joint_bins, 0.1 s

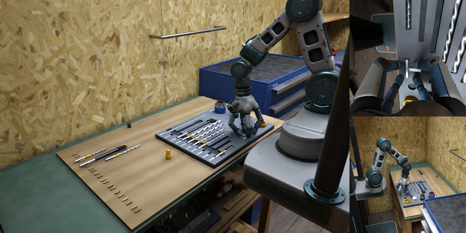R joints 84 -97 16 132 -3 43 60, 314 -98 55, -18 -1 -98, 70 -71 -12, 39, tips 0 -27 158, 29 0 157, 0 32 157, -27 0 158. Torso joints 579. Base. Camera -178 757 567, 67 -62 -42, -69 -73 -3

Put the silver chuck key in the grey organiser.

124 128 124 125 127 135 133 62 128 128 128 126 128 128 128 125 128 128 128 128 128 128 128 128
